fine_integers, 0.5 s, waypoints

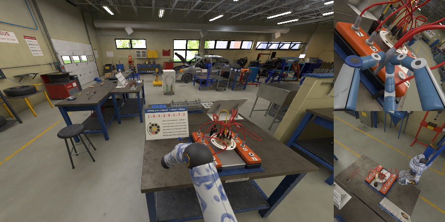R 649 122 174, 77 -64 -7, -63 -77 9, 5, tips 0 -16 146, 5 6 143, -6 5 143. Base. Camera 29 174 751, 86 22 -46, 25 -97 0
64945,12200,17416,18916,-5892,17127,468,0,-1579,14570,457,578,14276,-597,510,14300,0,0,0

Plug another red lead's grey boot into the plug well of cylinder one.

63629,2752,17373,18939,-5944,17036,1517,0,878,13120,-1707,-940,12390,1665,-926,12410,-14,19,1
